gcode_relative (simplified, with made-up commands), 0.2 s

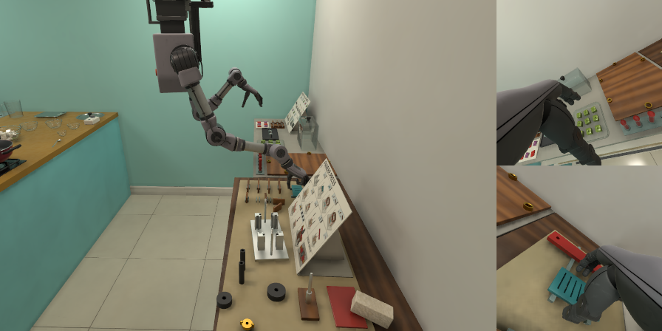R 553 -308 44, 1 0 -100, 96 -27 0, 68, tips 15 6 125, 24 88 125, 5 88 125, -11 40 66, -27 38 59. L 450 280 335, 0 0 -100, -100 0 0, 96, tips 15 12 123, 26 -105 124, 5 -106 125, -16 -106 122, -40 -102 103. Base. Camera 7 -1592 788, 20 89 -41, 98 -22 0

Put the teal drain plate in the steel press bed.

T1 G91 G1 X0.3 Y0.2 Z-8.2 A0.0 B0.1 C0.2 S67.6
